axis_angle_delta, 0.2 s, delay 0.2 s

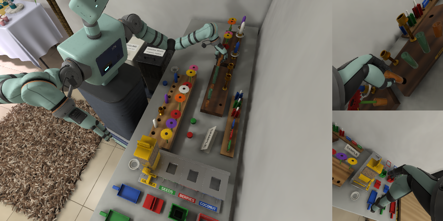R 429 -365 392, -2 5 -100, 100 -2 -2, 81, tips 13 -10 103, 18 89 104, 3 90 105. L 573 452 107, 0 0 -100, -100 -2 0, 13, tips 12 -26 104, 17 -52 105, 3 -50 105. Base. Camera 793 -448 898, -34 43 -84, 85 53 -7

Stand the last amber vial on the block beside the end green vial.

right position: 0.0 0.0 0.0; thumb: 0.0 0.0 0.0; index: 0.0 0.0 0.0
left position: 0.1 -0.1 -1.8; rotation: 0.16 -0.99 0.00 2.0; gripper: 0.0; thumb: 0.2 -1.2 -0.3; index: 0.0 0.9 -0.3; middle: 0.0 0.4 -0.1
base: 0.0 0.0 0.0
